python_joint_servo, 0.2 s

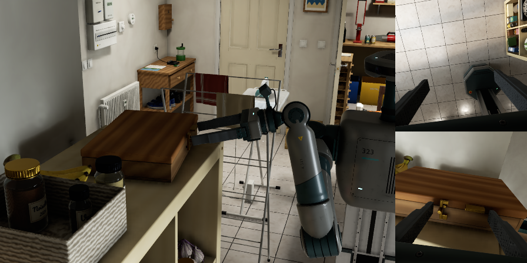R joints 68 -11 12 126 95 89 166, 490 -502 1535, 18 -95 -24, -98 -19 -1, 108. L joints 142 26 -125 70 -45 100 -146, 623 240 1523, 0 0 -100, 0 -100 0, 128. Torso joints 889. Camera 1687 -121 1973, -90 -29 -33, -31 95 1
right.servo_j([1.192, -0.201, 0.217, 2.194, 1.659, 1.561, 2.895])
right.gripper.move(0.108)
left.servo_j([2.479, 0.449, -2.189, 1.225, -0.790, 1.737, -2.557])
left.gripper.move(0.128)
torso.move(0.889)

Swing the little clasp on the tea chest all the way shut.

right.servo_j([1.246, -0.227, 0.160, 2.148, 1.563, 1.635, 2.897])
